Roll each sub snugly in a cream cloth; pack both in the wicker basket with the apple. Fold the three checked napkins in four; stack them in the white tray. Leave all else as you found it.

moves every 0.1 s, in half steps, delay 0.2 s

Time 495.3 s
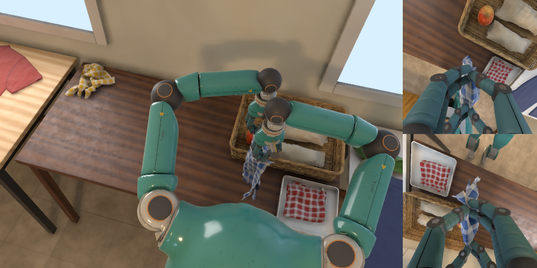C554 R554738402500600501401500486000t500492645i512505646m488504646e624695382 L550738429500600500599500514000t500507646i512495647m488495647e477689419

R557498494501470497500e545496468 L531496486501470497500
R557498495501472497500e546488461 L533496485503472496500
R558498497501472497500e545492459 L532498483502472499500
R559498499501470497500 L534496484502470499500
R560500501502470499500 L534500484502470499500
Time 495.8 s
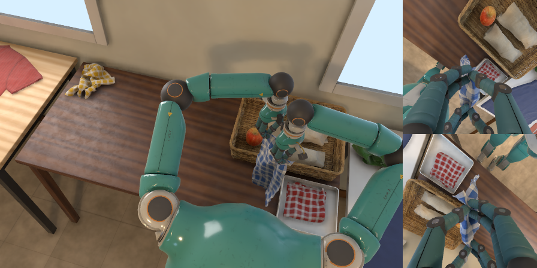C554 R571737400501600502409502458000t500492645i512505646m488504646e637695373 L560737424501600502591498542000t500507646i512495647m488495647e484687418

R560500501502472499500 L534500484502472499500
R558498502501472497500 L536498483501472497500
R558498502501470497500 L539498484501472497500
R560500501502470499500 L540500486502470499500
R563500502502472499500 L540500486504470498500
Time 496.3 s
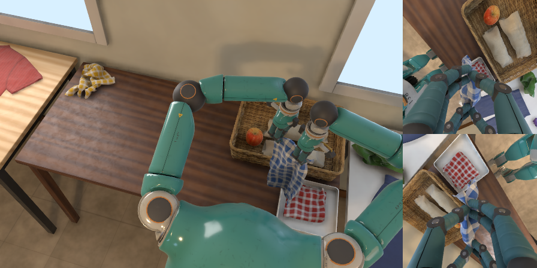C554 R587737400502600504424504435000t500492645i512505646m488504646e648697363 L569736420502600504576496565000t500507646i512495647m488495647e493684416

R562500504501472497500 L542500487504472498500
R562500506503472496500 L545502488503472496500
R562502511503470496500 L548504489503472496500
R565502512503470496500 L551504487503472496500
R566502513503472496500 L554504488503472496500
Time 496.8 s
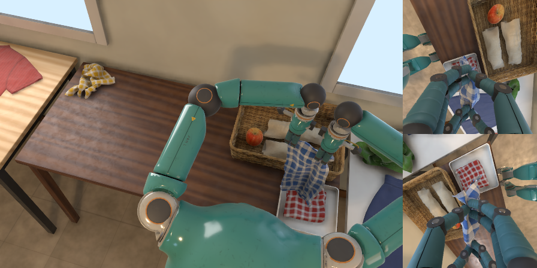C554 R604737401502600506444506417000t500492645i512505646m488504646e657699352 L581736417502600506556494583000t500507646i512495647m488495647e504683411

R567504515503472496500e516498464 L555504490503472496500
R565504516503472496500 L553506491503472496500
R552502513503476496500 L545506492503476496500
R538502511501482497500 L532502494503484496500
R519502507 L516502497502492499500
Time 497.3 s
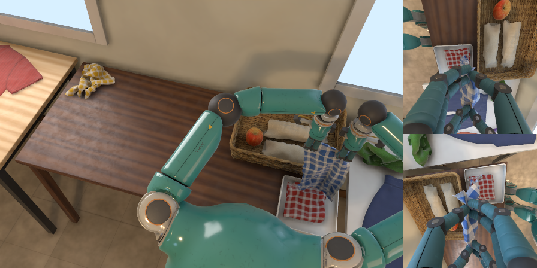C554 R621738405503600509468510406000t500492645i512505646m488504646e662700342 L595738414503600509532491594000t500507646i512495647m488495647e518684404

R505500502
R500500500502500499500 L501500502
hold
hold
hold
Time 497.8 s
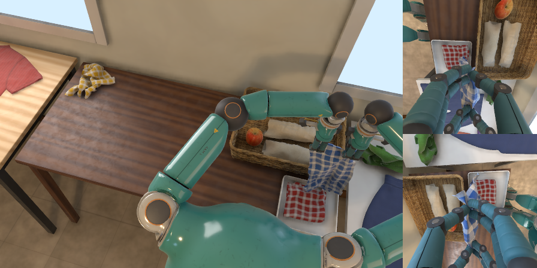C554 R625738406503599510474511404000t500492645i512505646m488504646e662701340 L598738414503599510527490596000t500507646i512495647m488495647e523685401

E493497
E470486
E438471
E409457
E396451
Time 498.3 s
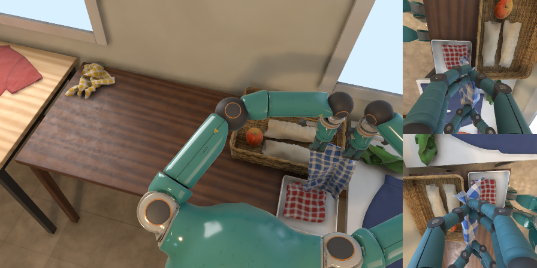C554 R625738406503599510473511404000t500492645i512505646m488504646e662701340 L598738413503599510527489596000t500507646i512495647m488495647e523685401

E404455
E432469
hold
hold
hold
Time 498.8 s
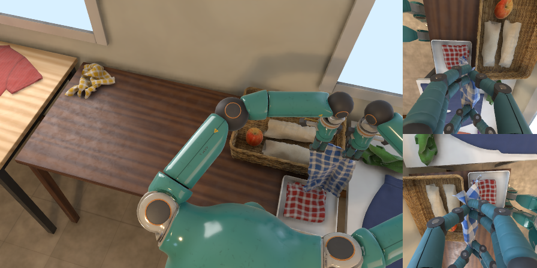C554 R625738406503599510473511404000t500492645i512505646m488504646e662701340 L598738413503599510527490596000t500507646i512495647m488495647e523685401

hold
hold
hold
hold
hold
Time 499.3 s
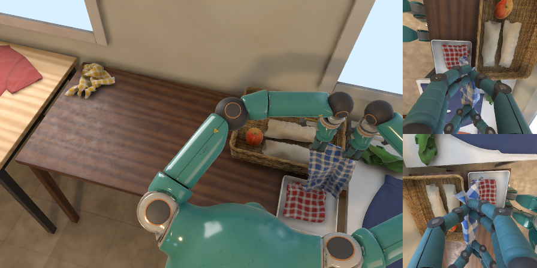C554 R625738406503599510473511404000t500492645i512505646m488504646e662701340 L598738413503599510527490596000t500507646i512495647m488495647e523685401

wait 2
R500500500501500503500 L500498500501500503500
R502502501501500506500 L500496500501500506500
R503502499502500508500 L502494501502500508500
R504504500502500511500 L502492501503500509500
R503504502504500512500 L502492501504500512500
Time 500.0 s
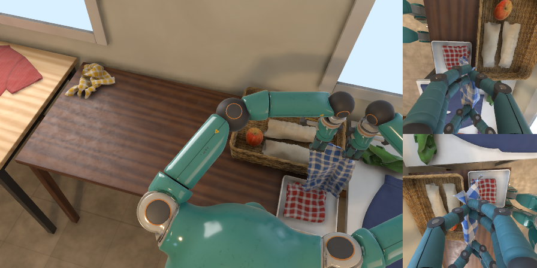C554 R625738406502599511473511404000t500492645i512505646m488504646e663701340 L598738414501599510527490596000t500507646i512495647m488495647e524685400

R503504502504500512500 L502492501504500512500
R502502501503500509500 L502494501503500509500
R502502501502500508500 L499494502503500507500
hold
hold
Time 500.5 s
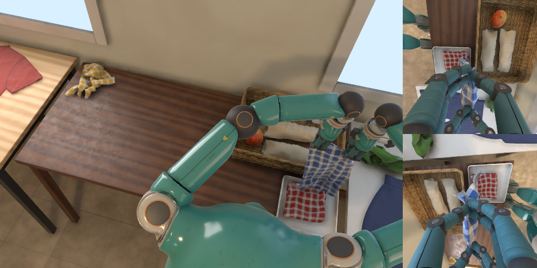C554 R625739407491599514472511405000t500492645i512505646m488504646e664702335 L598736414491599513528490595000t500507646i512495647m488495647e530685394

hold
hold
hold
hold
hold
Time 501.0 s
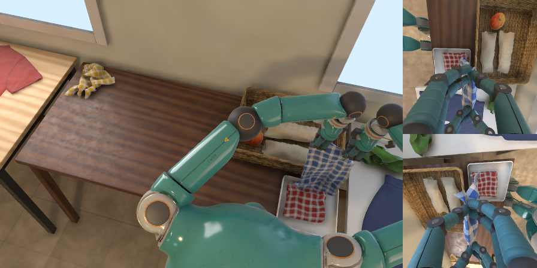C554 R625739407489598514472510405000t500492645i512505646m488504646e665702335 L598735414490598514528490595000t500507646i512495647m488495647e531685393

hold
hold
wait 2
R486498496498506499500 L491498503499506502500
R472496491497512501500 L478498505497512501500
R457494486496520500500 L464496508496520500500
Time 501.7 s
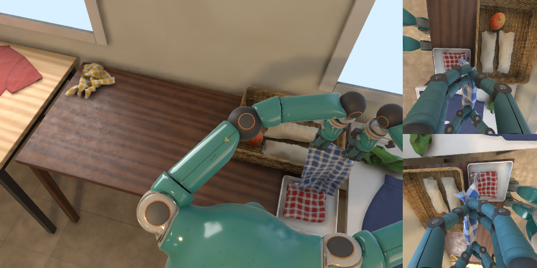C554 R625739407489598514472510405000t500492645i512505646m488504646e665702335 L598735414490599514528490595000t500507646i512495647m488495647e531685393

R444492483493526500500 L456496509493526500500
R439492484493528500500 L450494511493528500500
R439492484494528501500 L450496511493528500500
R438492486494528501500 L452496512493528500500
R437494488493530500500 L452498512494528501500
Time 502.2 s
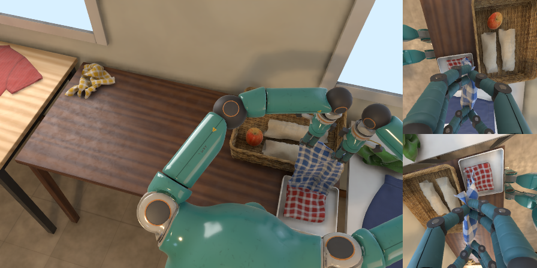C554 R614738403492599511454506411000t500492645i512505646m488504646e663701340 L589734416492599512546493589000t500507646i512495647m488495647e520682402

R436496492493530500500e476486544 L452498512494528501500
R435496494494528501500 L454496513493530500500
R435498494496528500500 L452498514493530500500
R434500495496530500500 L452500514494528501500
R432500499496530500500 L455502514496528500500e450500518
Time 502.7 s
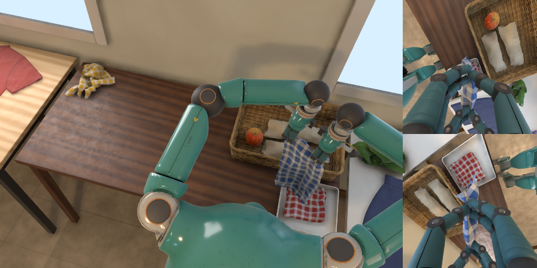C554 R598736400494600508434502425000t500492645i512505646m488504646e657698351 L577734419494599509566497575000t500507646i512495647m488495647e505682410

R429500499497530501500 L455502514496530500500
R427500498497530501500 L454502516497530501500
R426498500497530501500e447480549 L454500516497530501500
R427500503496530500500e443478547 L454502516496528500500
R426500504496530500500 L456504517496528500500
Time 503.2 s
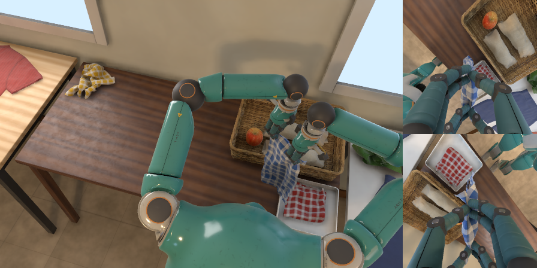C554 R578736399497600506415500447000t500492645i512505646m488504646e646696366 L564734423497600505585500552000t500507646i512495647m488495647e492683415

R424500503497530501500 L456504517496530500500
R426500504498530499500 L456504517497530498500
R426500507498530499500 L454504516497530498500
R428500508497530501500 L454504516497530501500
R430500509497528501500 L454504516497528501500
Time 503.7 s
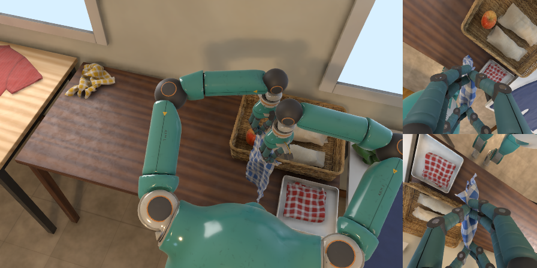C554 R558736400499600503404500473000t500492645i512505646m488504646e629691378 L551735427499600503596500527000t500507646i512495647m488495647e479686418

R431500510497528501500 L455504514496528500500
R432500513498524499500e432484520 L452506514497524501500
R431502515498520499500e430484516 L450506515498520499500
R427502517500516500500 L445504515500516500500
R426502519502514501500 L441504517500512500500
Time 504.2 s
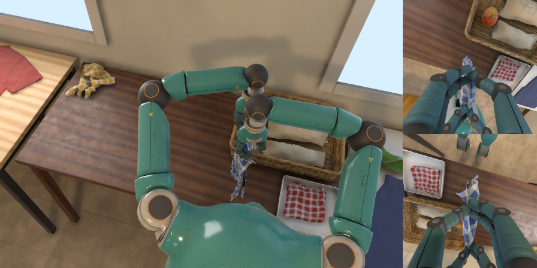C554 R541736402500600500400500497000t500492645i512505646m488504646e611688385 L540736431500600500600500503000t500507646i512495647m488494647e467689419

R424506518502512501500 L439508517500512500500
R423508519502510501500 L439508517500512500500
R423508519502510501500 L439508517500512500500e446502484
R429510518502512501500 L440508516499510502500
R434512517500512500500 L444508514500510500500
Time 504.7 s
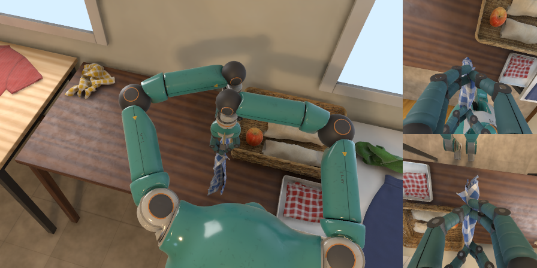C554 R519737408500600500401500511000t500492645i512505646m488504646e590687389 L523738436500600500599500488000t500507646i512495647m488494647e452691417

R441512514500512500500 L451512513500512500500
R452514512502510501500e448502492 L459514512500512500500
R463514509502510501500 L468512508500510500500
R480508506 L482506505500506500500
hold
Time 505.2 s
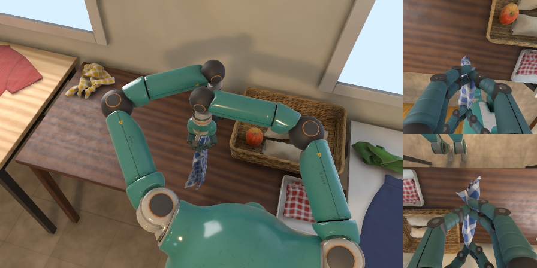C554 R503740411500600499402501521000t500492645i512505646m488504646e572689388 L510740439500600500598500479000t500507646i512495647m488494647e440693413

hold
hold
hold
R494508501500504500500 L496510502500502500500
R491518503 L492518502500504500500
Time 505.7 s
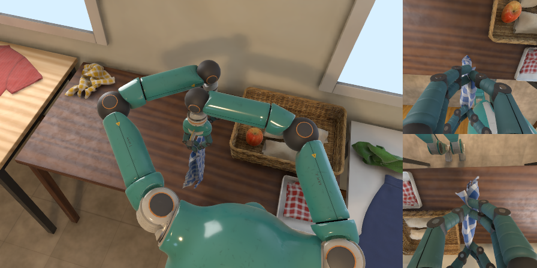C554 R499742413500600500403500524000t500492645i512505646m488504646e569689387 L507742440500600500597500475000t500507646i512495647m488494647e438694412

R491528503500502500500 L492528502500504500500
R494534501 L494534501
R499536497 L498538499
R507536497 L506536499
R519536493 L518534495
